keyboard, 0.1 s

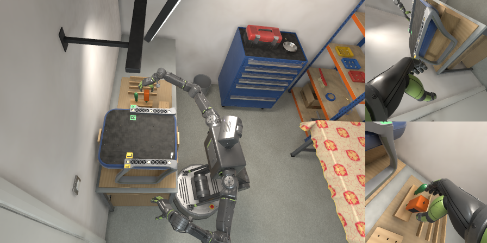R -92 1492 1203, 0 100 1, -100 0 -3, 71, tips 15 5 125, 21 90 126, 4 92 125, -12 93 122, -28 95 107. L 39 1381 266, -58 81 -9, 13 -1 -99, 73, tips 15 -3 125, 21 -91 126, 4 -91 125, -13 -91 122, -27 -92 108. Base. Camera 2486, 11 84 53, 99 -13 0

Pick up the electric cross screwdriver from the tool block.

R> f5 e1 x13 thumb 1 2 0 index 0 5 0 middle 0 -1 0 ring 0 -3 0 L> x1
